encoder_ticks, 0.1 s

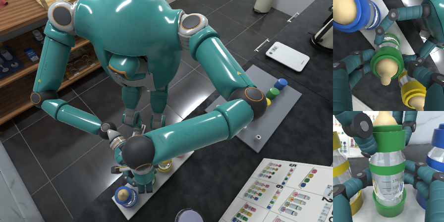R joints 63 30 -69 99 144 26 -2, 518 149 881, 60 79 -8, 80 -60 1, 46, tips 0 -33 146, 12 30 146, -12 30 145. L joints 98 57 -69 95 -88 91 -104, 520 153 935, 1 -1 -100, -96 -27 0, 43, tips 0 30 145, 12 -30 146, -12 -31 147. Torso joints 440. Base. Camera 624 222 1536, -51 -6 -86, -17 99 3
2760,2388,1267,3176,3687,2341,2023,46,0,-33,146,12,30,146,-12,30,145,3164,2693,1264,3128,1050,3080,861,43,0,30,145,12,-30,146,-12,-31,147,440,0,0,2048

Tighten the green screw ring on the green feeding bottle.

2760,2395,1268,3178,3685,2323,2027,42,0,-34,146,12,31,146,-12,31,145,3166,2693,1265,3127,1051,3082,847,39,0,31,145,12,-31,146,-12,-32,147,440,0,0,2048
